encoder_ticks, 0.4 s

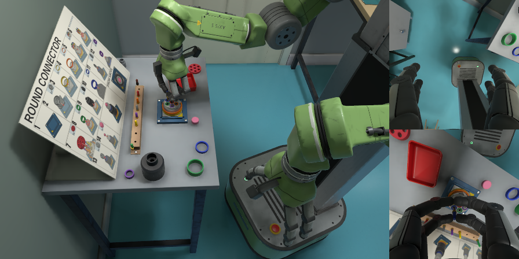R joints 7 -11 40 81 125 141 19, 457 -244 76, 0 0 -100, -16 99 0, 0, tips 18 -7 130, 18 6 129, -18 9 131, -18 -9 131. L joints 1 -45 90 67 120 148 -151, 403 201 176, 0 0 -100, 0 -100 0, 126, tips 18 74 147, 18 -74 147, -18 -74 147, -18 74 147. Torso joints 748. Base. Camera 667 343 749, -26 -52 -81, -92 40 4
2129,1918,2504,2968,3474,3653,2262,0,18,-7,130,18,6,129,-18,9,131,-18,-9,131,2055,1539,3076,2813,3410,3734,331,126,18,74,147,18,-74,147,-18,-74,147,-18,74,147,748,0,0,2048

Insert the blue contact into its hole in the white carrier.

2130,1925,2483,2969,3493,3628,2280,0,18,-6,130,18,4,128,-18,5,129,-18,-5,129,2055,1539,3076,2813,3410,3734,331,126,18,74,147,18,-74,147,-18,-74,147,-18,74,147,748,0,0,2048
